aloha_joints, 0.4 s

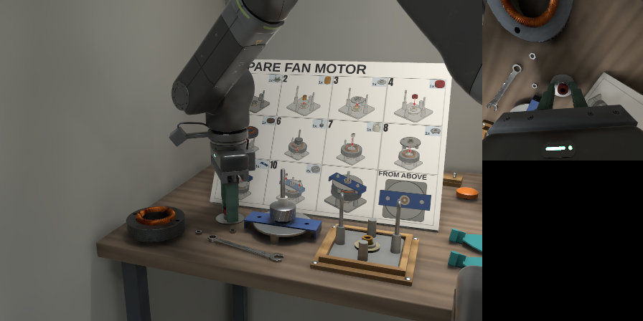R joints -66 61 71 0 48 -59, 357 510 17, 0 0 -100, 82 58 0, 31. Torso joints 527. Base. Camera -423 157 383, 88 37 -30, 38 -92 -2
[-1.152, 1.063, 1.242, 0.006, 0.834, -1.038, 0.29, 0.527, 0.000, 0.000, 0.000]

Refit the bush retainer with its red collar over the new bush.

[-1.152, 1.067, 1.241, 0.006, 0.832, -1.039, 0.00, 0.527, 0.000, 0.000, 0.000]
